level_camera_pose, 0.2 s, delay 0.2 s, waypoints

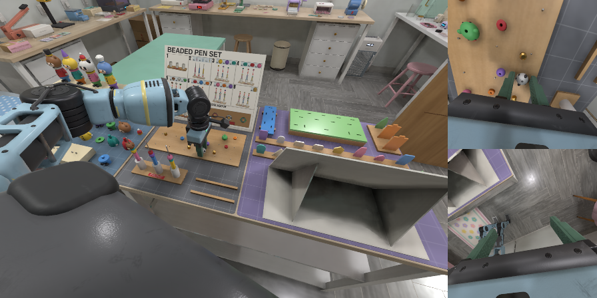R 541 162 -74, 0 100 0, 87 0 -50, 110. L -82 499 444, -1 100 -1, -27 -1 -96, 31. Base. Head 30 48. Camera 514, 0 74 67, 100 0 0
R635540232500600500587500450110 L480625361499600499473499404031 B500500500 E500500

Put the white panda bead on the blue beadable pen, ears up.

R635540231500600500587500450110 L480624361499600500473499404025 E499500
